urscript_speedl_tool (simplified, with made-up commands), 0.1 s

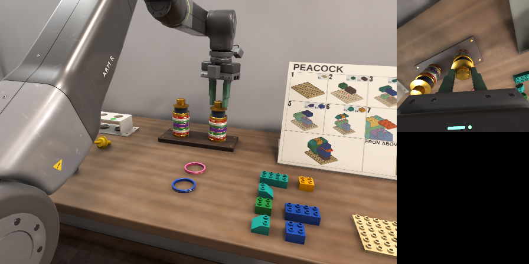R 67 204 804, 0 100 -1, 79 0 -61, 35. Base. Camera 344, 1 35 94, 100 -2 0

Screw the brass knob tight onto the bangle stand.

speedl(in_tool([-0.003, 0.003, -0.001, 0.00, 0.00, 0.00]), a=5)
rq_move(173)
set_base([0.000, 0.000, 0.00])
